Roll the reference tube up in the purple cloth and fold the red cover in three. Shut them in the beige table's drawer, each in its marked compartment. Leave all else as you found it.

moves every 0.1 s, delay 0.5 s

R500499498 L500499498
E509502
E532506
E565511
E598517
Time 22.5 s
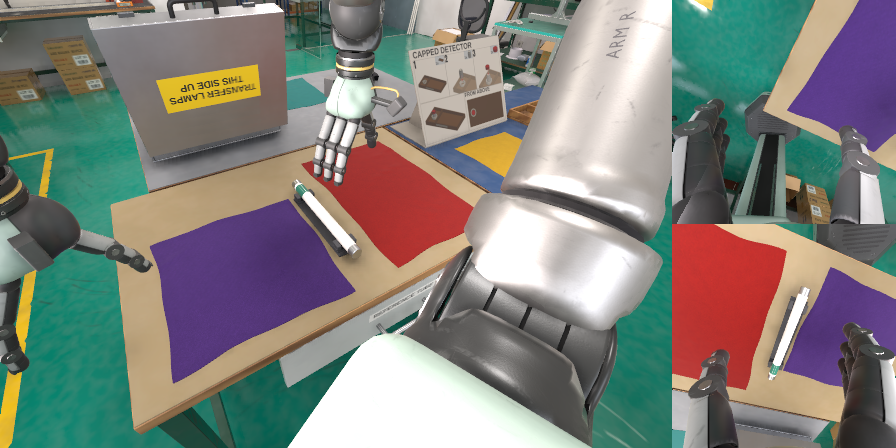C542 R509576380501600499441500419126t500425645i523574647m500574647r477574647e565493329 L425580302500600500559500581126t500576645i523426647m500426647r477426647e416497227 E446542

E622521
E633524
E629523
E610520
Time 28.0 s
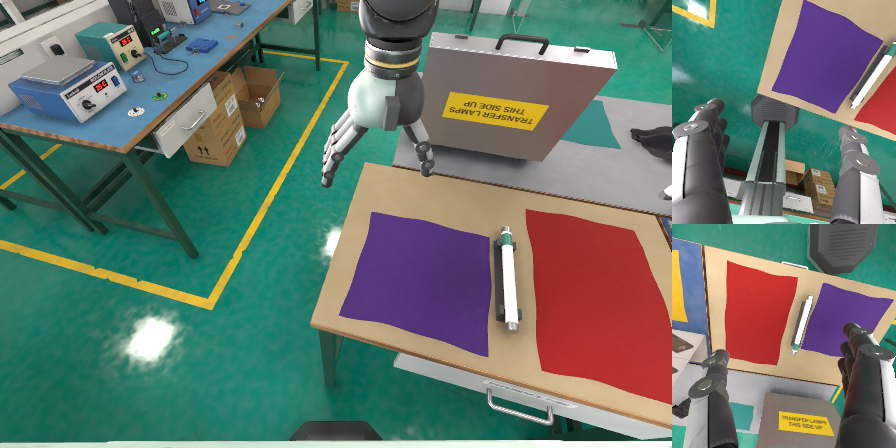C552 R630572313500600499400500499126t500425645i523574647m500574647r477574647e621489241 L517577336500600500600500501126t500576645i523426647m500426647r477426647e449493296 E500552

B502493476
hold
hold
hold
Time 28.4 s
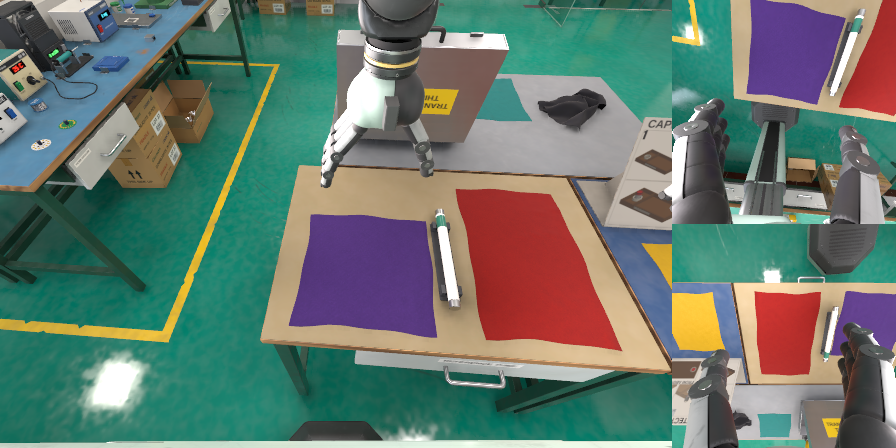C552 R629573313500600499400499499126t500425645i523574647m500574647r477574647e620489240 L516576335499600500600501501126t500576645i523426647m500426647r477426647e447493296 E500552

hold
hold
hold
hold
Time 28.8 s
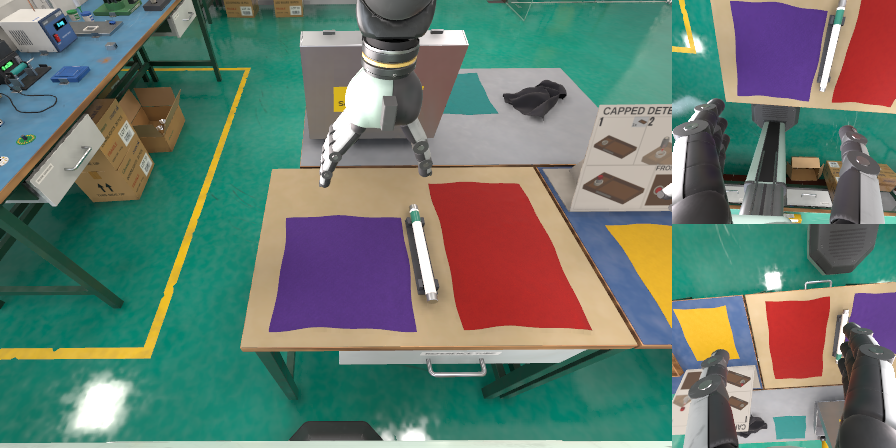C552 R629573313500600499400500499126t500425645i523574647m500574647r477574647e621489238 L516576336499600500600501501126t500576645i523426647m500426647r477426647e449493298 E500552

L499500498500500499500
L501501497499501498500
L504502495498501497500
L508503493497502496500
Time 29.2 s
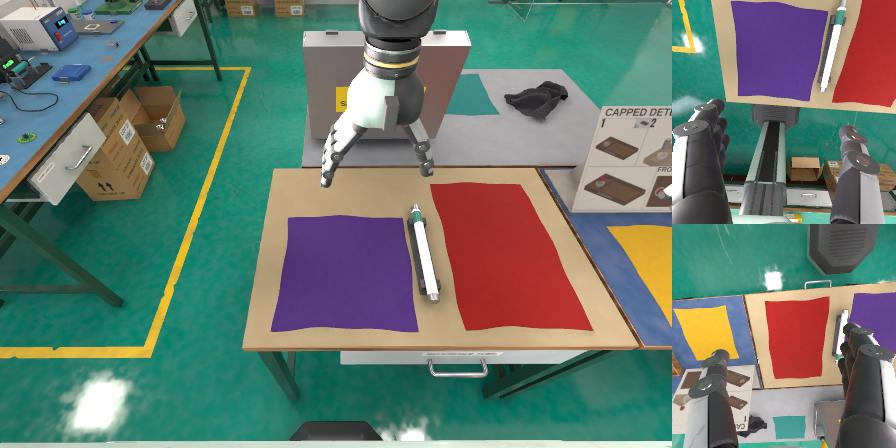C552 R629572313500600499400500499126t500425645i523574647m500574647r477574647e622489238 L517576336500600500600500501126t500576645i523426647m500426647r477426647e451493298 E500552

L512505492496502495500
L514505491495502494500
L515505490495503493500
L517505488494503491500e495517513
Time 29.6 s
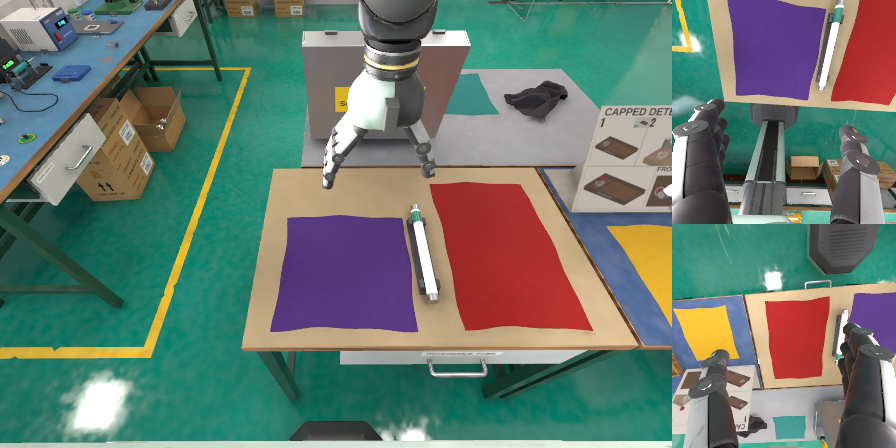C552 R629572313500600499400500499126t500425645i523574647m500574647r477574647e622489238 L517577335501600499600499500126t500576645i523426647m500426647r477426647e450494299 E500552

L519504486493503490500e494521515
L520503486493503489500e494522515
L522502485492503488500e494523514
L523500485491502487500e494525514
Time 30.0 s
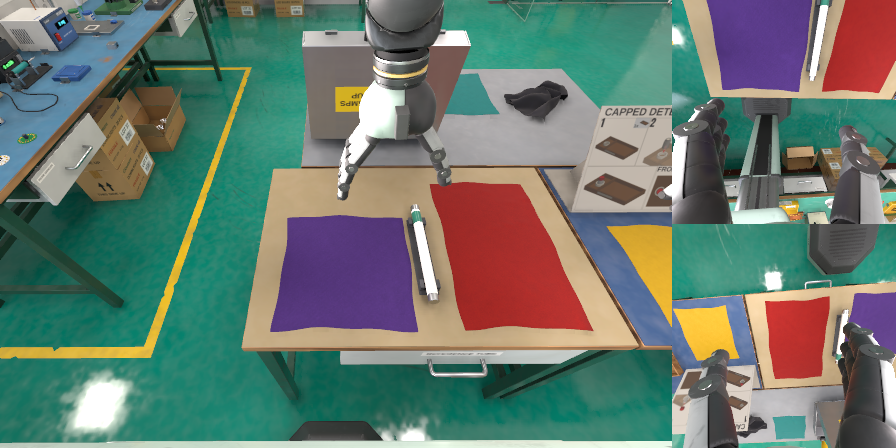C552 R629573313500600499400500499126t500425645i523574647m500574647r477574647e622489238 L523579332509599492600491497126t500576645i523426647m500426647r477426647e449497301 E500552

L524497485491502486500e492528515
L523494485490502485500e491530515
L523491486489501483500e490532514
L522488489489500482500e489534512
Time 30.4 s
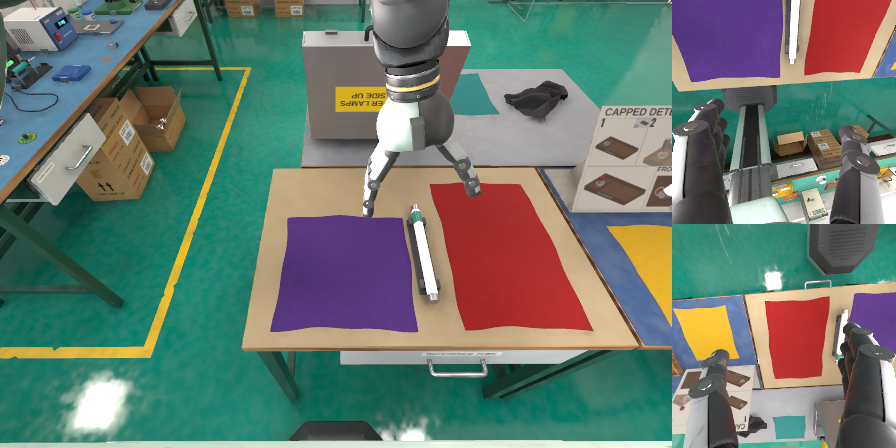C552 R629572313500600499400500499126t500425645i523574647m500574647r477574647e622489238 L533581326523596481597475494126t500576645i523426647m500426647r477426647e446505307 E500552

L520485492489500482500e489537511
L517482495489499481500e489540510
L515479498488497481500e489541508
L511477502487496480500e487545506
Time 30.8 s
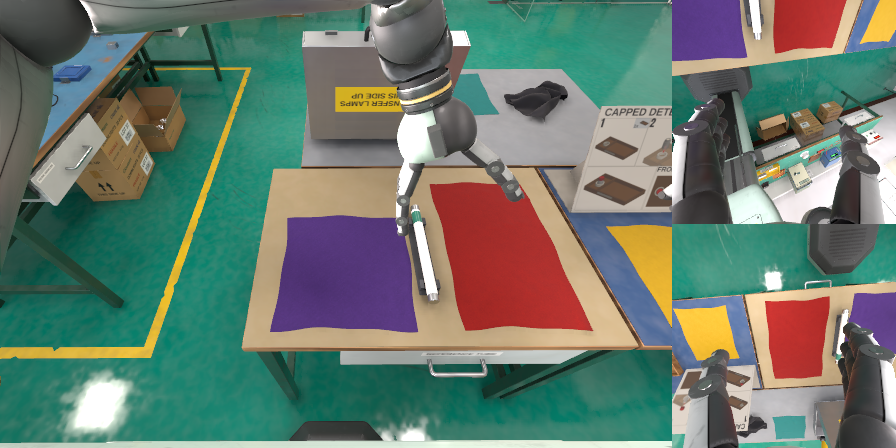C552 R629573313500600499400500499126t500425645i523574647m500574647r477574647e622489238 L543580321539587469591458495126t500576645i523426647m500426647r477426647e443516313 E500552

L507475508487495479500e486546503
L502475515487494479500e486545500
L496475521487492479500e485548497
L490476526487490479500e484549495
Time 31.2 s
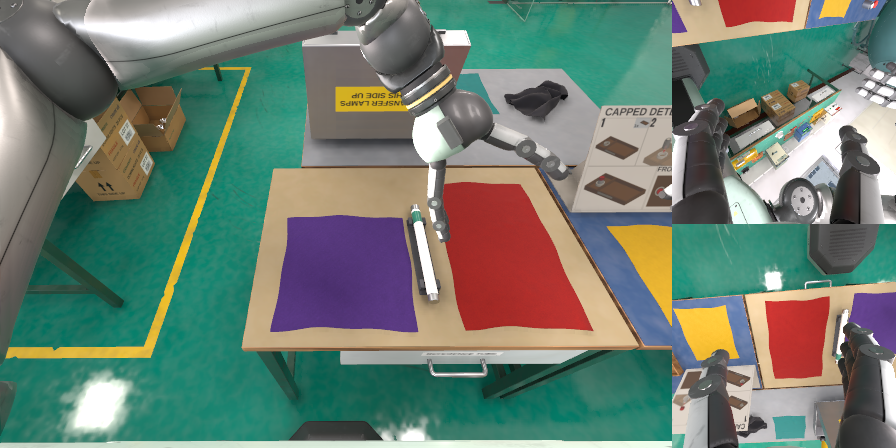C552 R629572313500600499400500499126t500425645i523574647m500574647r477574647e622489238 L554572317563564455573432506126t500576645i523426647m500426647r477426647e437532318 E500552

L484479531487489479500e484549491
L477483537487488480500e485549487
L471488541487487481500e485547484
L466495545485484483500e485548480
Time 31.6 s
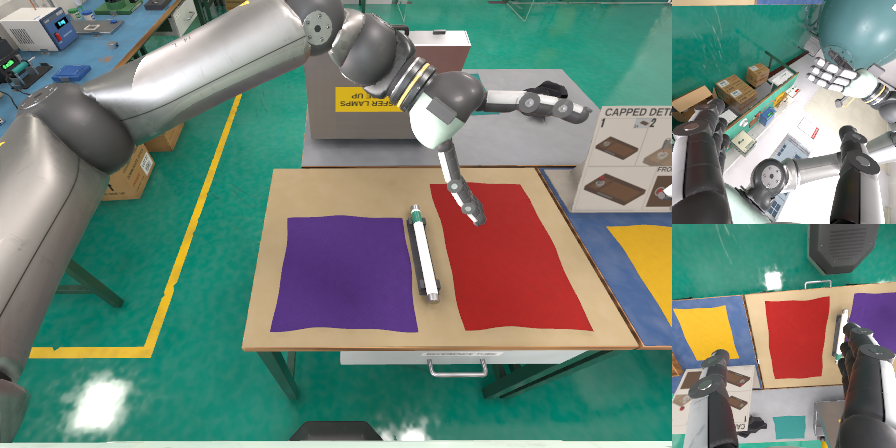C552 R629573313500600499400500499126t500425645i523574647m500574647r477574647e622489238 L557561322581533452549417526126t500576645i523426647m500426647r477426647e431551319 E500552

L469503547481481488500e489546478
L481514544473479496500e496543478
L494520537467480502500e503536481
L501520529466482504500e507527485
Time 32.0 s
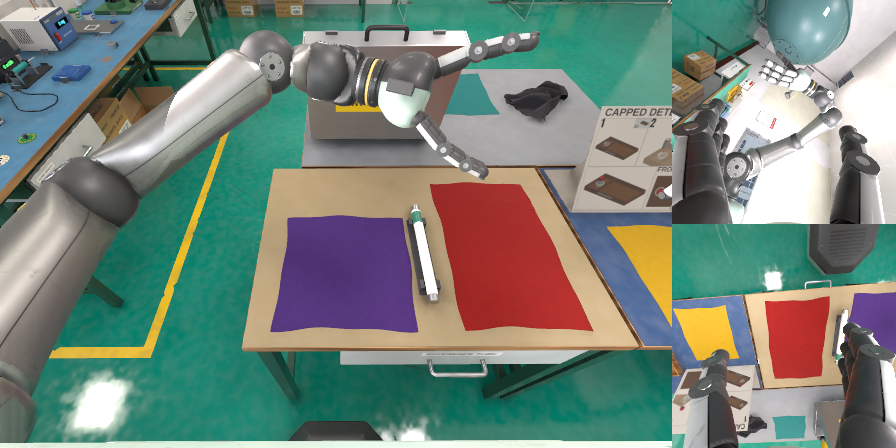C552 R629572313500600499400500499126t500425645i523574647m500574647r477574647e622489238 L549552338593497464516414549126t500576645i523426647m500426647r477426647e424571315 E500552

L501522525466482504500e508523487
L496523523466481502500e509523486
L490524522466480500500e509522486
L484526521466479499500e509521485
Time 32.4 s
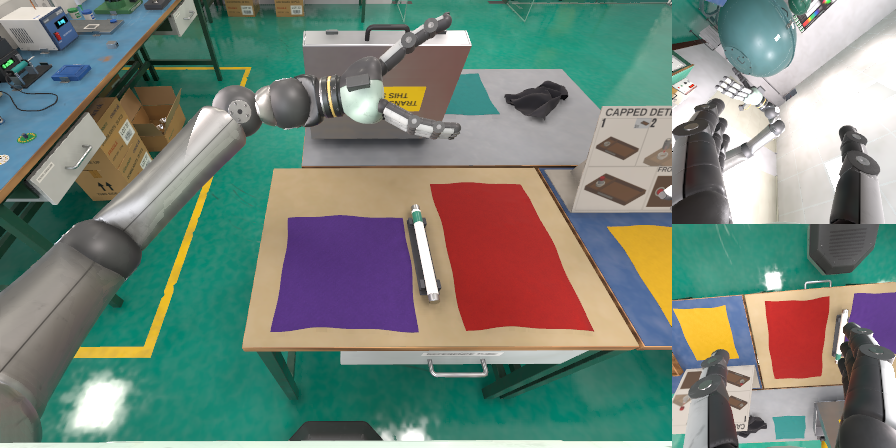C552 R630572313500600499400500499126t500425645i523574647m500574647r477574647e622489238 L539555359598479497488435575126t500576645i523426647m500426647r477426647e419591306 E500552

L479527519467479497500e509519485
L475529517468477496500e510518485
L472530517469476495500e512517486
L470531518471475495500e515515488
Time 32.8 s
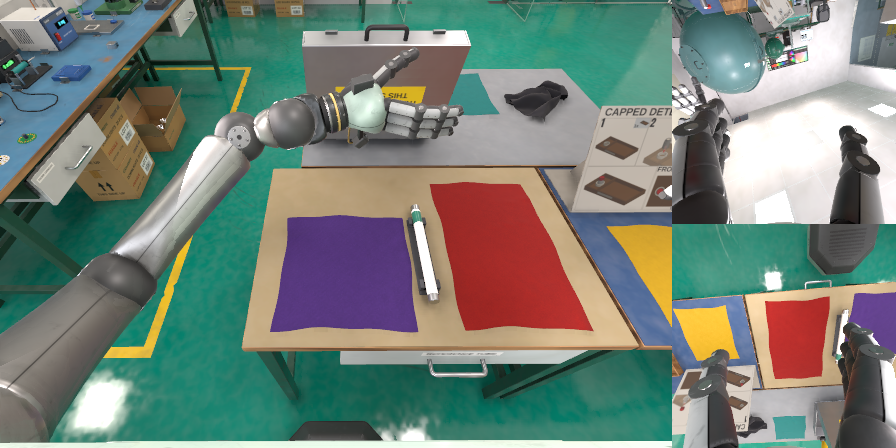C552 R630573313500600499400500499126t500425645i523574647m500574647r477574647e622489238 L538565372594491532466479592126t500576645i523426647m500426647r477426647e421602300 E500552

L470534521473474496500e520513491
L473537521475475497500e526510494
L476542519475476499500e531507496
L480545514474477502500e534503498
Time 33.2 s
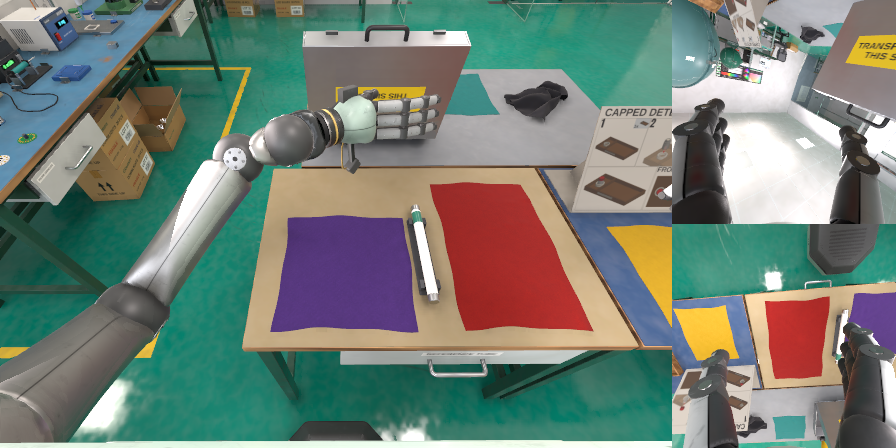C552 R630573313500600499400500499126t500425645i523574647m500574647r477574647e622489238 L528578381578510561438525575126t500576645i523426647m500426647r477426647e425611293 E500552

L485547506474479503500e535501499
L488546497474481503500e533500499
L489546489474483504500e531499499
L487544484474483503500e527498498
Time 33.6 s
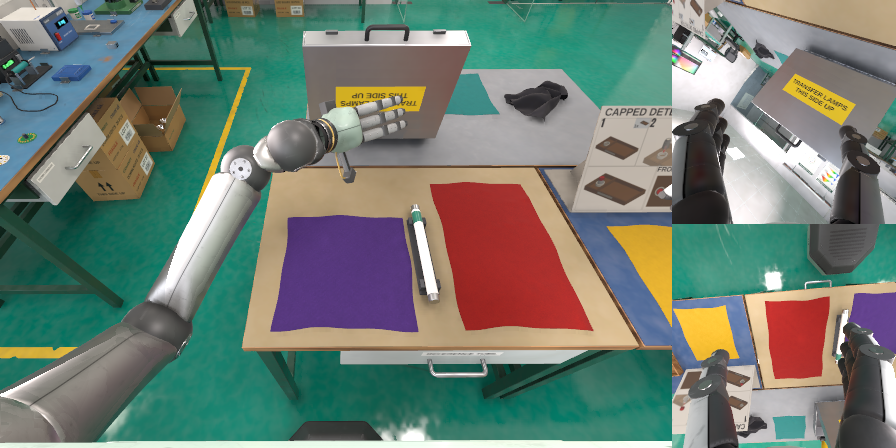C552 R630572313500600499400500499126t500425645i523574647m500574647r477574647e622489238 L515595392553535577421552531126t500576645i523426647m500426647r477426647e433617288 E500552

L478543480473480502500e521499497
L464541480474475500500e511501496
L453535484478473498500
L449527488484474497500
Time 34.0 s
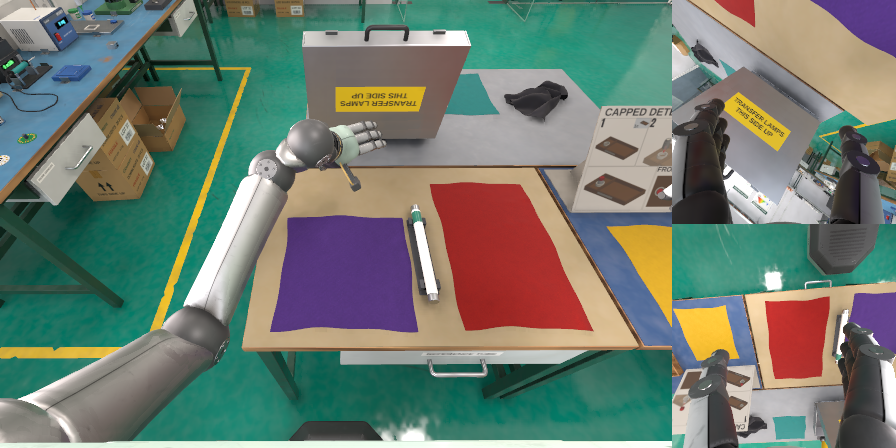C552 R629573313500600499400500499126t500425645i523574647m500574647r477574647e622489238 L508617393528566570416553484126t500576645i523426647m500426647r477426647e447619286 E500552

L449521491488475497500
L454516492491477497500
L458513491493479497500
L462511490494481497500e484504497
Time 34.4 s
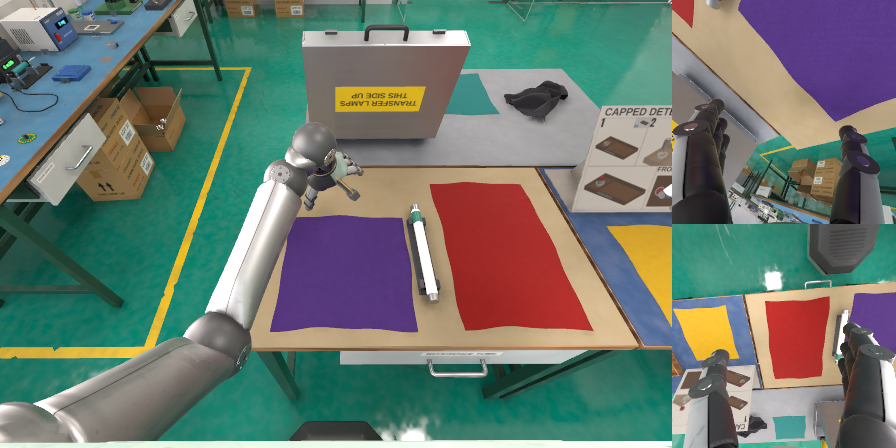C552 R629573313500600499400500499126t500425645i523574647m500574647r477574647e622489238 L496636385510589545429538440126t500576645i523426647m500426647r477426647e456620284 E500552

L466510491495483497500e485503498
L470508491495485497500e488502498
L474507491496487497500e490501499
L478506492496488498500e491501499
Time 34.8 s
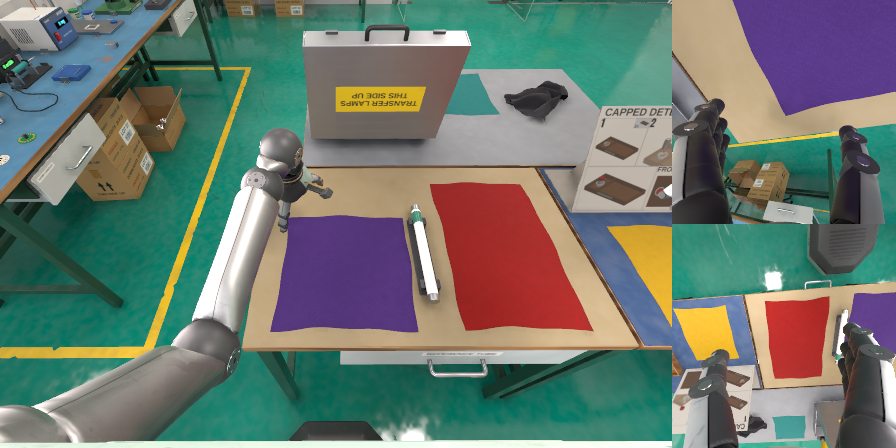C552 R629572313500600499400500499126t500425645i523574647m500574647r477574647e622489238 L475645381501595530458528413126t500576645i523426647m500426647r477426647e452622282 E500552

L482505493497490499500e493501499
L485503493498492499500e494500499
L489502494498494499500e496500500
L492501496499496499500e498500501
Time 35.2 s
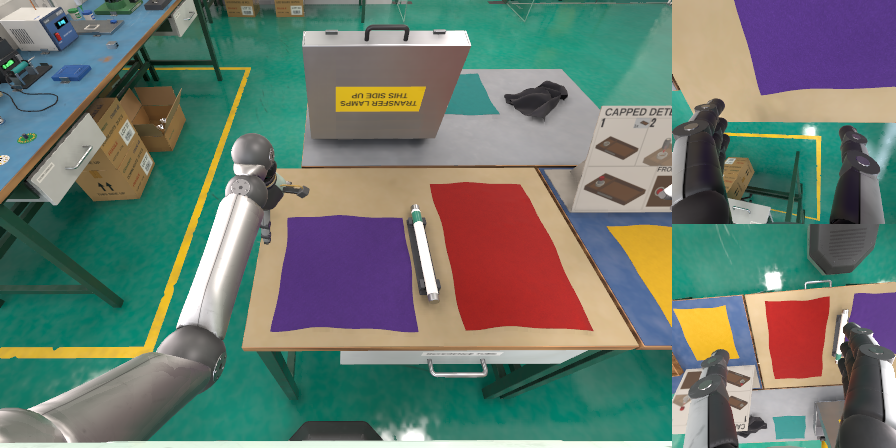C552 R629572313500600499400500499126t500425645i523574647m500574647r477574647e622489238 L461650377500597522483522404126t500576645i523426647m500426647r477426647e446624280 E500552

L495501498
L497500499500499500500
hold
hold
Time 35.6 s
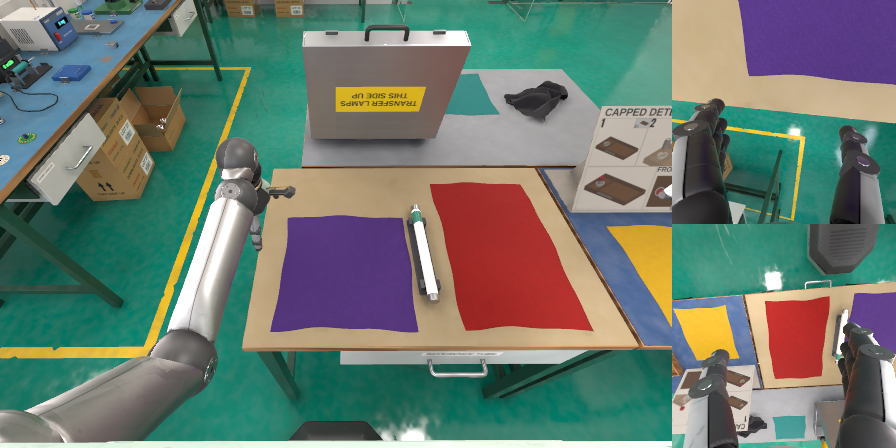C552 R630573313500600499400500499126t500425645i523574647m500574647r477574647e622489238 L454652374500598518497518402126t500576645i523426647m500426647r477426647e443625279 E500552

hold
hold
L499498499
L498498498
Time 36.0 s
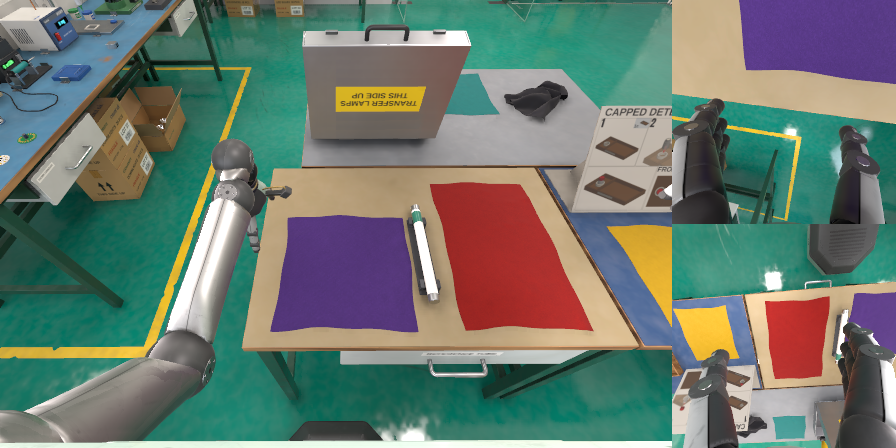C552 R630572313500600499400500499126t500425645i523574647m500574647r477574647e622489238 L452653374500598517501517402126t500576645i523426647m500426647r477426647e442625278 E500552

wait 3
R496502501t500503500i500497500m500497500r500497500 L500514499t500496500i500504500m500504500r500504500
R493505502t500507500i500493500m500493500r500493500 L500526499t500493500i500507500m500507500r500507500
R495504501t500510500i500491500m500491500r500491500 L500520499t500490500i500510500m500510500r500510500
Rt500510500i500490500m500490500r500490500 Lt500490500i500510500m500510500r500510500
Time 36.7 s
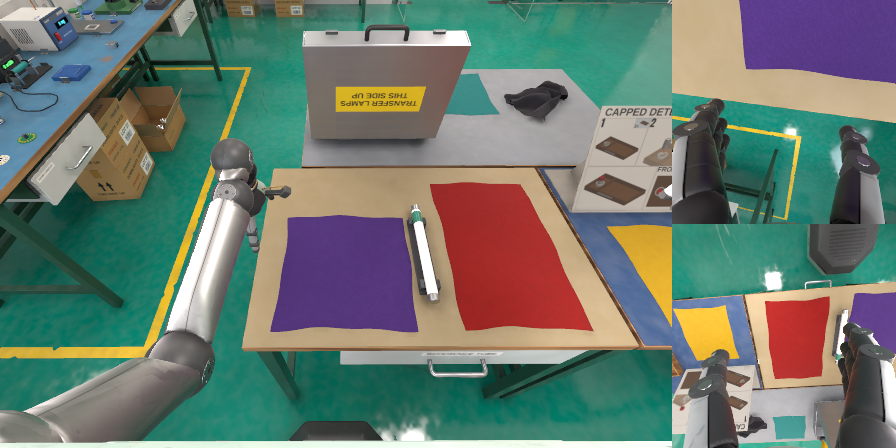C552 R630572313500600499400500499126t500425645i523574647m500574647r477574647e622489238 L452652373500598517500517402126t500576645i523426647m500426647r477426647e442625278 E500552

Rt500509500i500490500m500490500r500490500 L499499499t500491500i500510500m500510500r500510500
Rt500507500i500489500m500489500r500489500 Lt500492500i500510500m500510500r500510500
Rt500506499i500489499m500489499r500489499 Lt500494500i500511500m500511500r500511500
Rt500506499i500489499m500489499r500489499 Lt500494500i500511500m500511500r500511500
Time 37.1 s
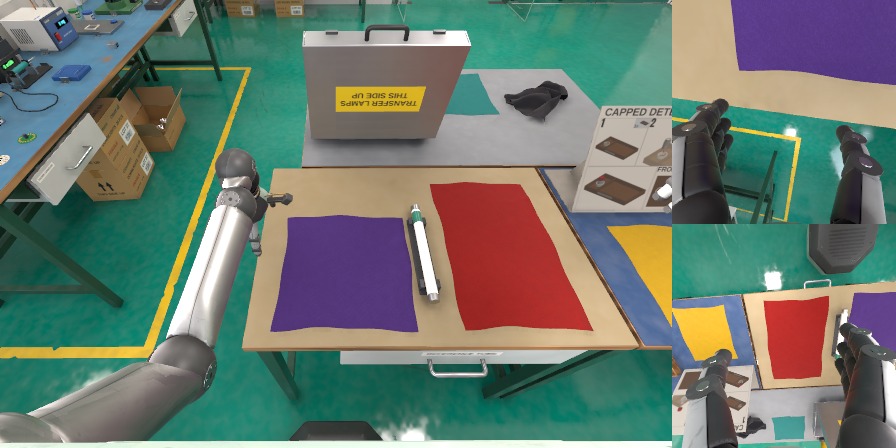C552 R628574314500600499400500499121t500429645i523568647m500568647r477568647e622489239 L452659373499599517500517401121t500570645i523432647m500432647r477432647e443626277 E500552

R498498499t500507500i500489500m500489500r500489500 Lt500493500i500511500m500511500r500511500
R498498498t500508499i500489500m500489500r500489500 Lt500492499i500510500m500510500r500510500
Rt500509499i500489500m500489500r500489500 Lt500492499i500504500m500504500r500504500
Rt500510500i500489500m500489500r500489500 Lt500491500i500504500m500504500r500504500
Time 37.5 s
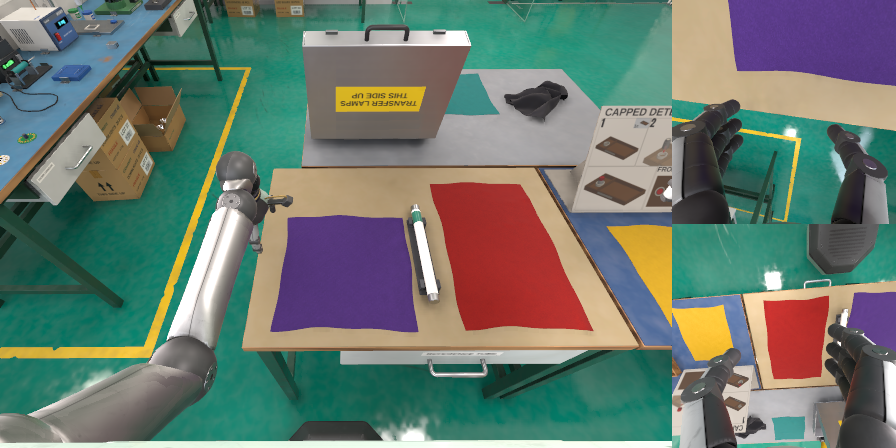C552 R628574314500600499400500499099t500440646i523556647m500556647r477556647e623490239 L452660373500598517500517402098t500560646i523444647m500444647r477444647e443626276 E500552

Rt500510500i500489500m500489500r500489500 Lt500491500
Rt500510500i500495500m500495500r500495500 Lt500496500i500505499m500505499r500505499
Rt500510500i500496500m500496500r500496500 Lt500501500i500501500m500501500r500501500
Rt500510500i500498500m500498500r500498500 Lt500499500
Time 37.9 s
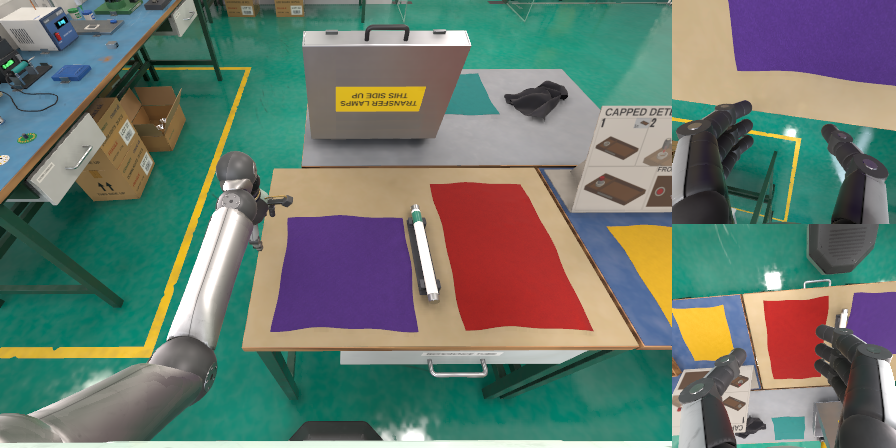C552 R628574314500600499400500499078t500447645i523542646m500542646r477542646e622490239 L452660373500598517500517402078t500553645i523457647m500457647r477457647e443626276 E500552

Rt500502500 Lt500500499i500499500m500499500r500499500
Rt500509498i500493499m500493499r500493499 Lt500489499i500505500m500505500r500505500
R499501499t500502500i500499500m500499500r500499500 Lt500499500i500499500m500499500r500499500
R500504501501499500500t500505500 Lt500498500i500499500m500499500r500499500
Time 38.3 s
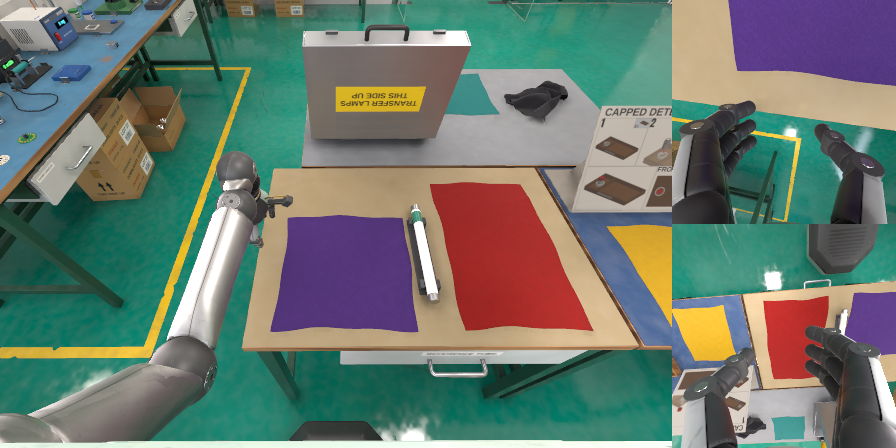C552 R628574314500600499400500499057t500458645i523532646m500532646r477532646e622490239 L452660373500598517500517402067t500545645i523460646m500460646r477460646e443626276 E500552

R501508502502499500500t500508499i500498500m500498500r500498500
R502510503502499500500t500502500i500501500m500501500r500501500
R502513504502498500500
R502516506503498500500t500498501e512515504
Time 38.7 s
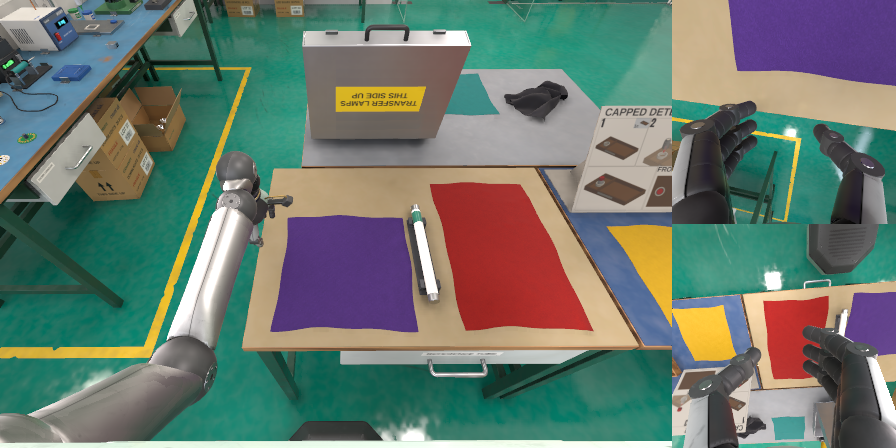C552 R628574314500600499400500499045t500465644i523528646m500528646r477528646e623490239 L452660373500598517501517402063t500542645i523462647m500462647r477462647e443626276 E500552

R502519507504498500500e515519503
R502522508505497500500e515519503
R502524509505497500500e515520503
R501526511506498500500e515523504
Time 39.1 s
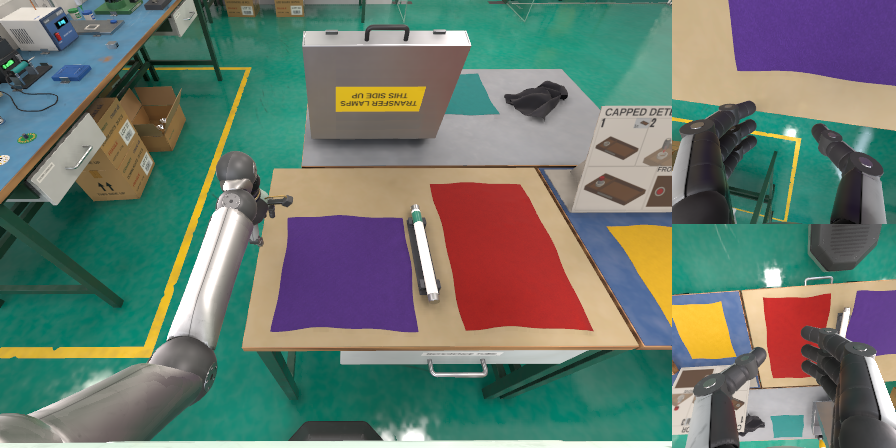C552 R629578316500600501400500498041t500470644i523528646m500528646r477528646e624492239 L452660373500598517500517402065t500542645i523460647m500460647r477460647e443626276 E500552

R499529512507498500500e516527503
R497530513508498500500e517531503
R495531514508498501500e516532503
R493533515509499501500e515534503
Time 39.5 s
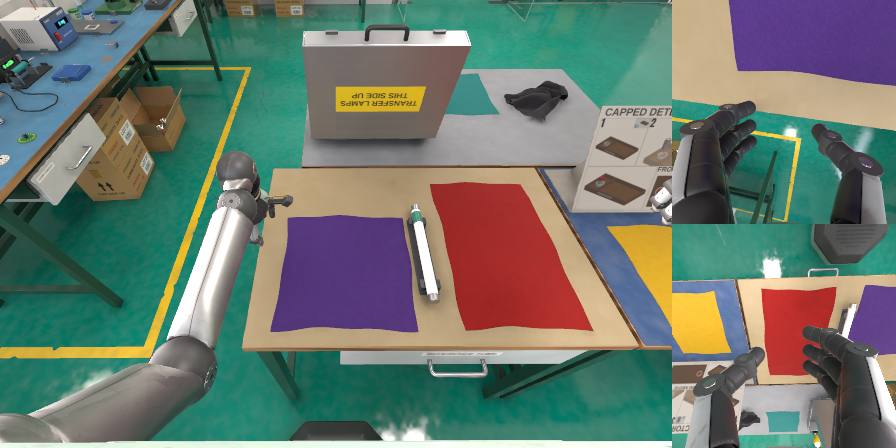C552 R630588320499600507400499494044t500468645i523529646m500529646r477529646e630499240 L452660373500598517500517402065t500542645i523460647m500460647r477460647e443626276 E500552

R490535516509500501500e515538503
R487534517510500501500e513541504
R484534517511501501500e512544501
R482534516511502502500e510546499
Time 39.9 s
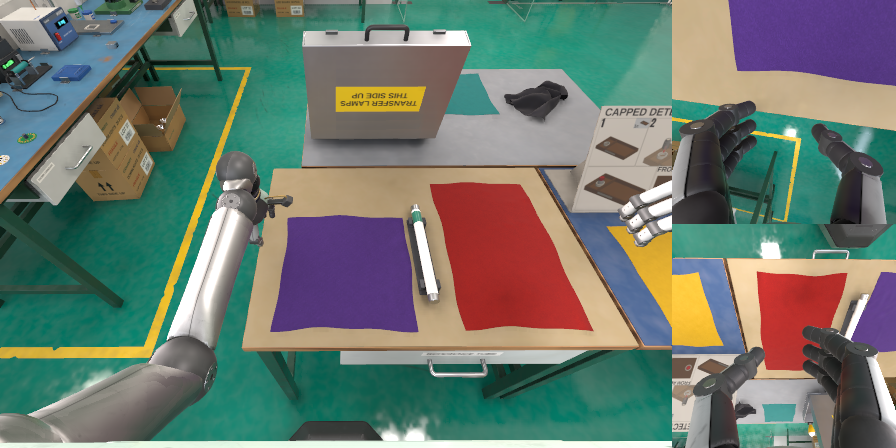C552 R630601326498599517400500490044t500468645i523529646m500529646r477529646e637511241 L452660373500598517500517402065t500542645i523460647m500460647r477460647e443626276 E500552

R480533517511504502500e508549499
R478532517512505502500e505552501
R478529516512507503500e501553498
R477529514511510503500e498556498
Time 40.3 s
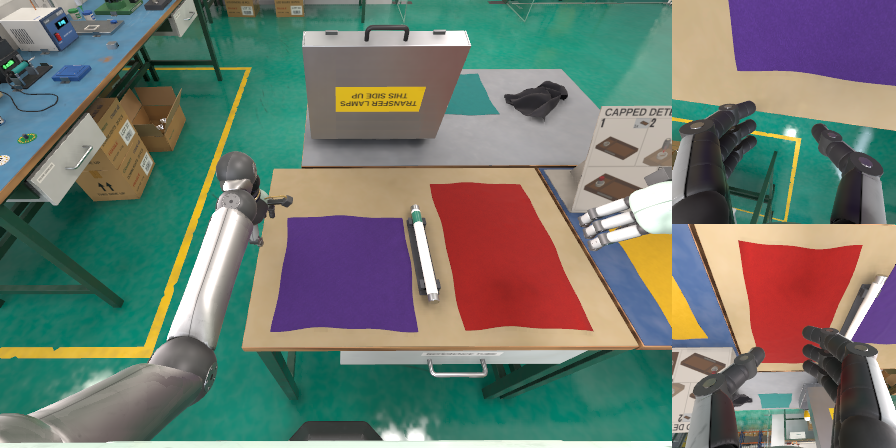C552 R625617334496595530401499490044t500468645i523529646m500529646r477529646e644527242 L452660373500598517501517402065t500542645i523460647m500460647r477460647e443626276 E500552

R478528511511513503500e494555497
R481524511511516503500e490554497
R487522508510520502500e486555496 L499499499
R493519507509523500500e483555497
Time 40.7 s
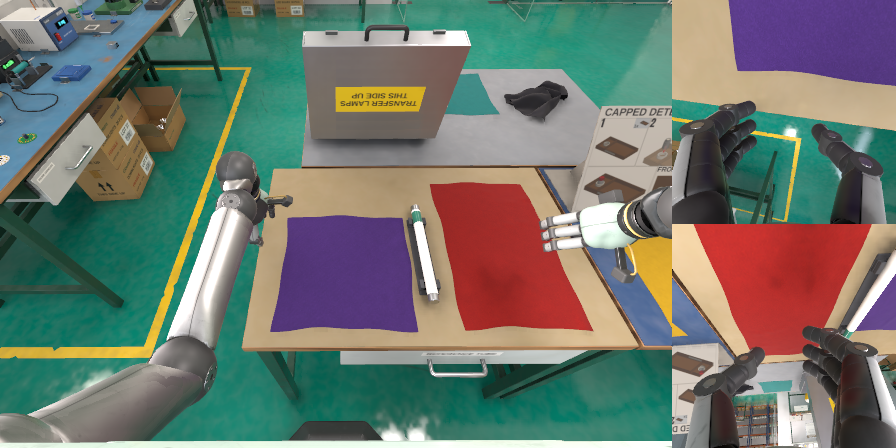C552 R617632342495589545400497496044t500468645i523529646m500529646r477529646e647548242 L452660373500598517500517402065t500542645i523460647m500460647r477460647e443626276 E500552

R502514504508525498500e482549496
R508512499507526497500e479545496
R511512492505527497500e477542495
R510512485503528497500e475540496
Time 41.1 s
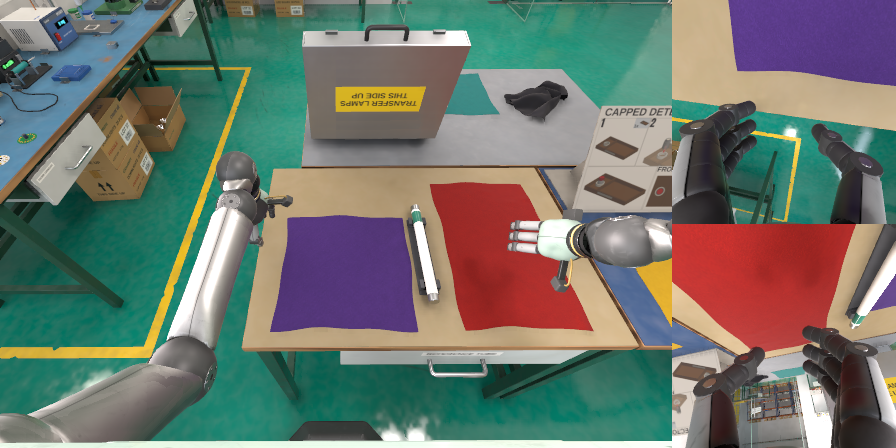C552 R609644348503581559402491517044t500468645i523529646m500529646r477529646e645570240 L452660373500598517500517402065t500542645i523460647m500460647r477460647e443626276 E500552

R508512479501529497500e473537498
R505513475497528496500e469538500
R500511479493523496500e465537505
R494509490488514497500e463534513
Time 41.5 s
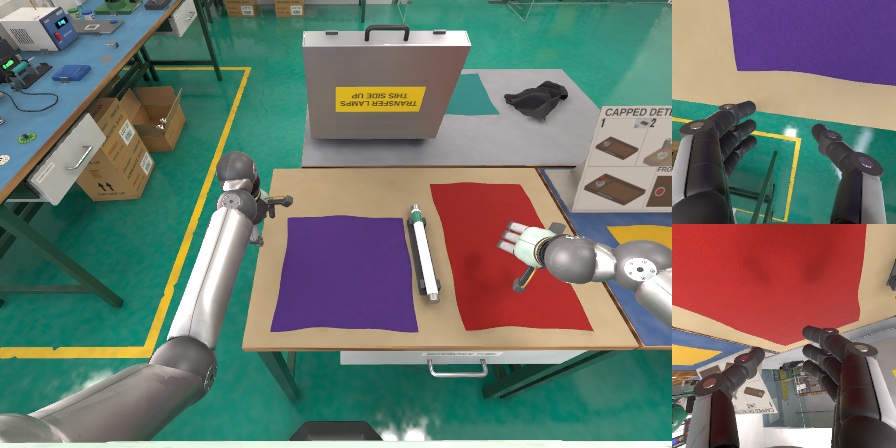C552 R611650349528574562415490551044t500468645i523529646m500529646r477529646e637592239 L452660373500598517501517402065t500542645i523460647m500460647r477460647e443626276 E500552

R491507504485504499500e463529520
R488506513485497502500e466522523
R486505516485492503500e469518524
R483503516486490504500e471514524
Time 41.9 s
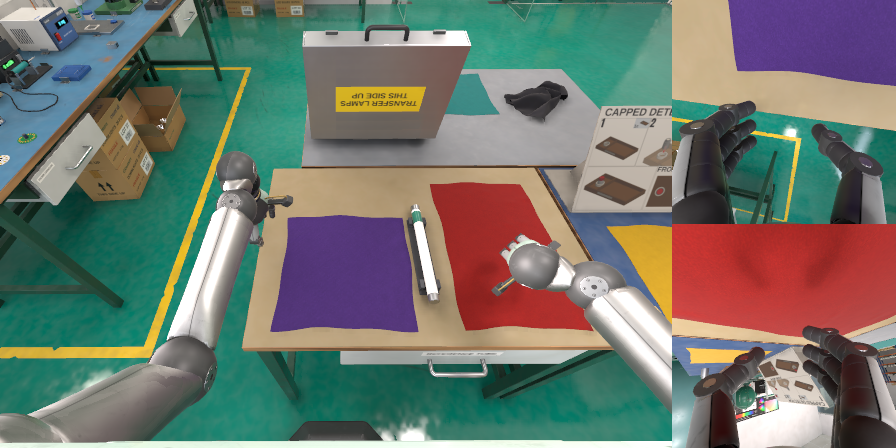C552 R615656340554572543442495581044t500468645i523529646m500529646r477529646e625609237 L452660373500598517500517402065t500542645i523460647m500460647r477460647e443626276 E500552

R480503516487489505500e470511524
R478503515488488506500e471509523
R476503514488487507500e472507522
R474503514489486508500e472505522
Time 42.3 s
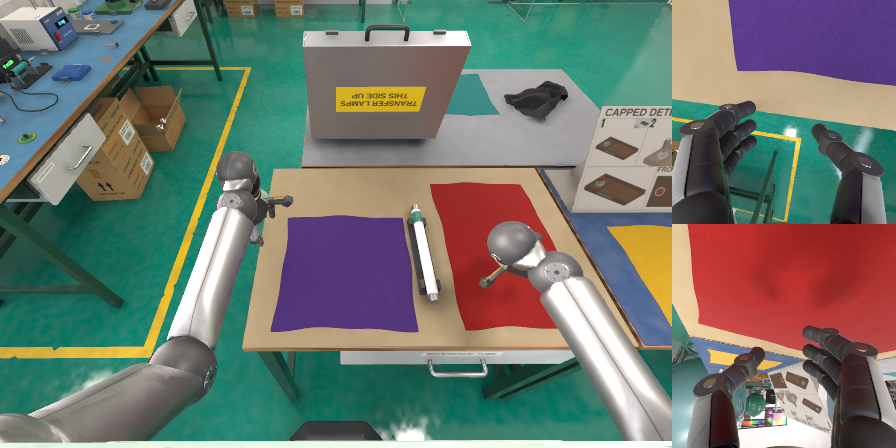C552 R610660342555580524445513583044t500468645i523529646m500529646r477529646e609622243 L452660373500598517501517402065t500542645i523460647m500460647r477460647e443626276 E500552

R473502513490486508500e472503522
R472501512491486508500e473502521
R471499511492486508500e474500520
R470498510493485508500e476499519
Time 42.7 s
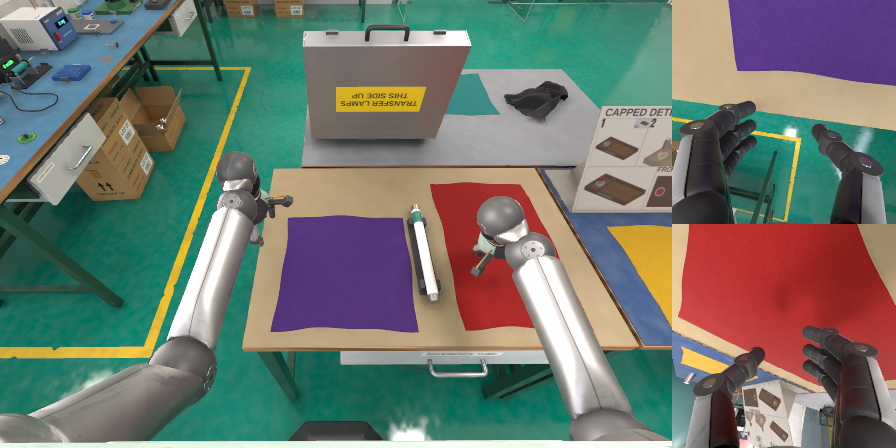C552 R601662349544588516430522568044t500468645i523529646m500529646r477529646e595628253 L452660373500598517501517402065t500542645i523460647m500460647r477460647e443626276 E500552

R471498509494486508500e477498517
R472498508495487507500e478497516
R473497508495487507500e480496515
R474497506496487507500e482495514
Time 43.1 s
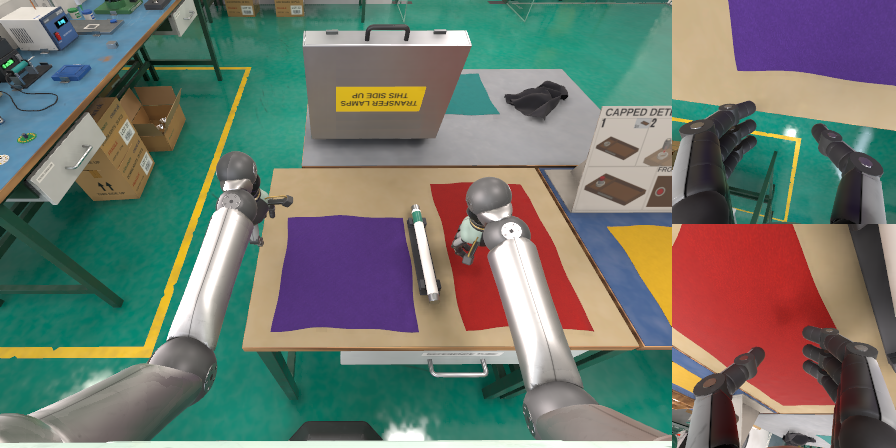C552 R589663355529595509415521548044t500468645i523529646m500529646r477529646e583630262 L452660373500598517501517402065t500542645i523460647m500460647r477460647e443626276 E500552

R476496506497488507500e483495512
R479496505497490506500e485495511
R481496504498492505500e487496510
R483496502498493504500e489497508
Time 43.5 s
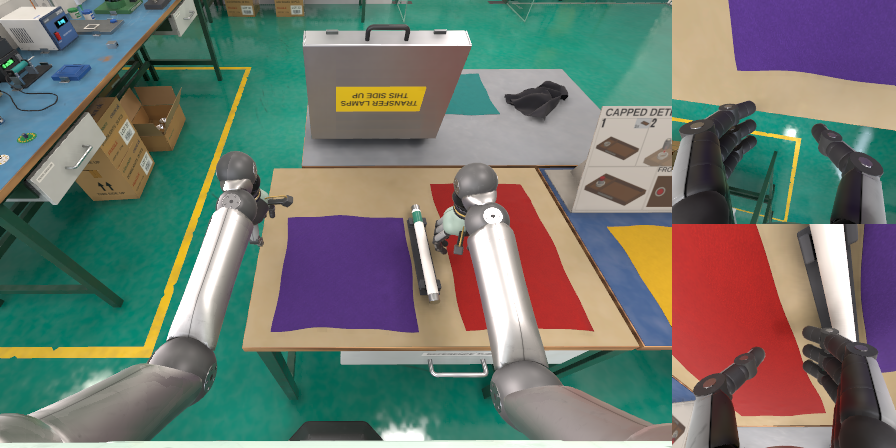C552 R576663359516599505405514527044t500468645i523529646m500529646r477529646e573629269 L452660373500598517501517402065t500542645i523460647m500460647r477460647e443626276 E500552

R487496502499493503500e492497507
R489497502499495503500
R492498500499497502500
R496498499500498501500
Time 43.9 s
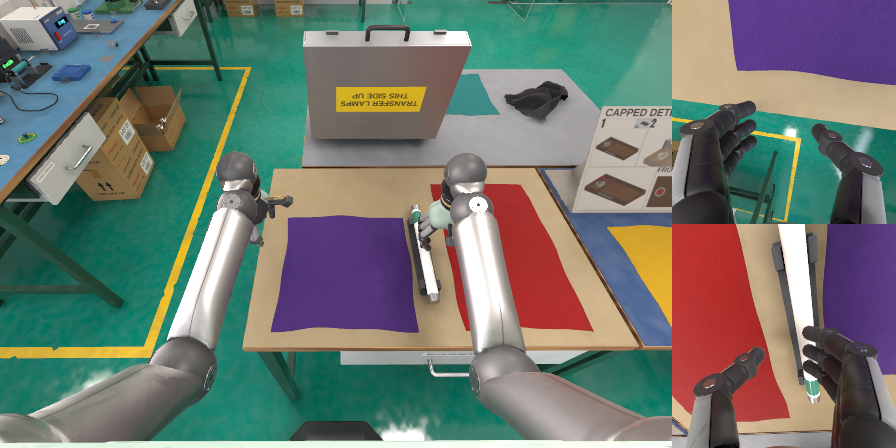C552 R566662362506600502401506510044t500468645i523529646m500529646r477529646e565627274 L452660373500598517501517402065t500542645i523460647m500460647r477460647e443626276 E500552

hold
hold
hold
hold
